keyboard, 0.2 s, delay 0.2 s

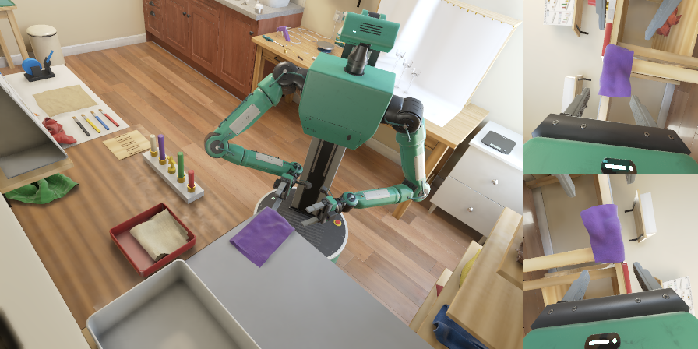R 198 958 898, -40 1 -91, -1 -100 0, 83. L 317 948 821, -87 1 -48, 1 100 0, 76. Base. Camera 1727, 10 67 74, 99 -14 0

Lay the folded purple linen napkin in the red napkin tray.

R> d1 r2 s17 z11 L> a14 f8 s13 z32
